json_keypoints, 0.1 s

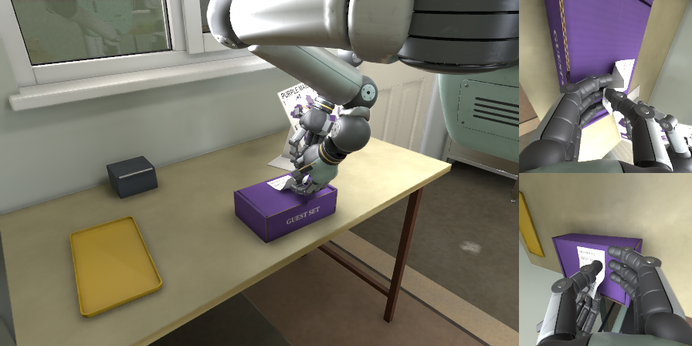R 550 -5 127, 8 48 -87, -1 -88 -48, 7, tips 0 -13 145, 23 12 146, 0 12 147, -23 12 147. L 460 66 109, 62 -3 -78, 78 -2 62, 0, tips 0 7 144, 23 1 144, 0 -6 147, -23 -2 144. Base. Camera -101 609 544, 72 -52 -46, -60 -80 -2
{"right": {"points": [540.9, -62.5, 232.2, 550.0, 7.1, 133.9, 549.8, -16.9, 120.7], "thumb": [0.0, -13.5, 145.1], "index": [23.0, 12.0, 146.4], "middle": [0.0, 11.7, 146.5], "ring": [-23.0, 12.1, 146.6]}, "left": {"points": [385.4, 69.7, 202.8, 467.7, 65.9, 115.0, 452.1, 66.3, 102.6], "thumb": [0.0, 7.0, 144.4], "index": [23.0, 0.7, 144.2], "middle": [0.0, -6.3, 146.8], "ring": [-23.0, -1.9, 144.4]}, "base": [0.0, 0.0, 0.000]}

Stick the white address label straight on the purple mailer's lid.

{"right": {"points": [538.1, -47.2, 230.3, 547.7, 22.3, 132.0, 547.3, -1.6, 118.8], "thumb": [0.0, -13.8, 144.8], "index": [23.0, 11.9, 146.4], "middle": [0.0, 11.2, 146.1], "ring": [-23.0, 11.9, 146.3]}, "left": {"points": [385.3, 69.4, 202.9, 467.7, 65.6, 115.1, 451.9, 66.0, 102.6], "thumb": [0.0, -14.0, 132.4], "index": [23.0, 9.7, 139.2], "middle": [0.0, 15.7, 134.8], "ring": [-23.0, 7.1, 139.4]}}
